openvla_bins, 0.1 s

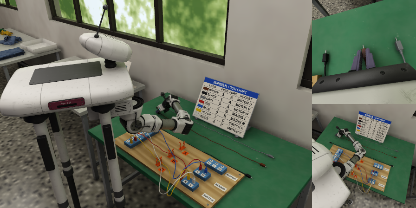R 17 54 2097, -45 38 81, 72 -37 58, 12. Base. Camera 1080, -5 -88 -48

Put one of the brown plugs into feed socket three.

129 120 120 120 132 122 0 128 128 128
